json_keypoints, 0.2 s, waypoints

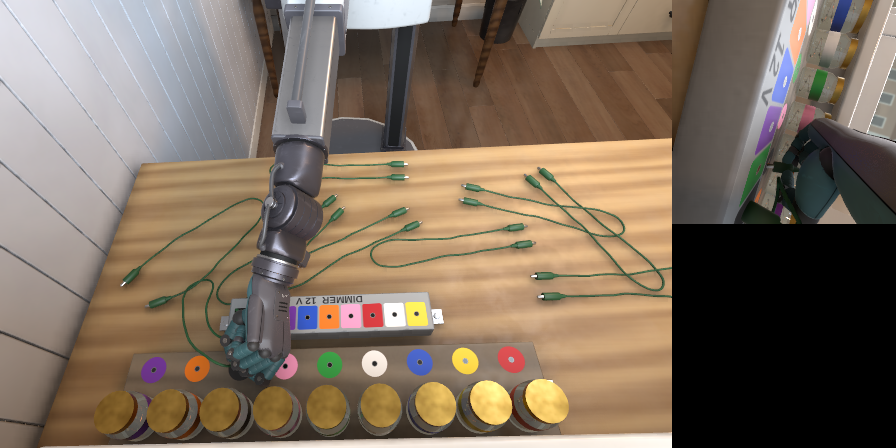R 904 -44 49, 56 -69 -46, 78 62 0, 0, tips 11 38 104, 19 56 103, 7 32 70, -8 28 65, -17 31 56. Base. Camera 1004 143 582, -55 -11 -83, -13 99 -5
{"arm": {"points": [837.8, 39.5, 103.9, 896.6, -50.0, 48.8, 912.2, -37.6, 48.9], "thumb": [10.8, 37.7, 104.3], "index": [19.3, 56.3, 103.2], "middle": [6.8, 32.3, 70.1], "ring": [-8.2, 28.4, 64.5], "little": [-16.8, 31.2, 56.3]}, "base": [0.0, 0.0, 0.000]}

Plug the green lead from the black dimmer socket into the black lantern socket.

{"arm": {"points": [836.9, 37.4, 101.5, 895.3, -51.7, 45.3, 911.5, -38.7, 45.5], "thumb": [19.7, 57.8, 89.8], "index": [23.7, 37.5, 89.1], "middle": [6.8, 32.3, 70.2], "ring": [-8.6, 28.5, 63.0], "little": [-16.2, 31.2, 57.0]}, "base": [0.1, 0.1, 0.000]}
